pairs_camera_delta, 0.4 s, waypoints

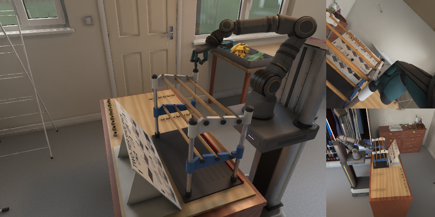R 153 -192 959, -21 91 36, -92 -6 -39, 0, tips 18 37 67, 14 41 105, 5 36 63. Base. Camera 704, -2 -86 -51

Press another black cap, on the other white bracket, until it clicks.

position x=-10 y=-11 z=-12 rotation rx=+0.5 ry=+0.4 rz=-1.1 thumb thumb_x=+0 thumb_y=+0 thumb_z=+0 index index_x=+1 index_y=-4 index_z=-1 middle middle_x=+0 middle_y=+0 middle_z=+0 | base forward=+0 left=+0 turn_left=+0.0
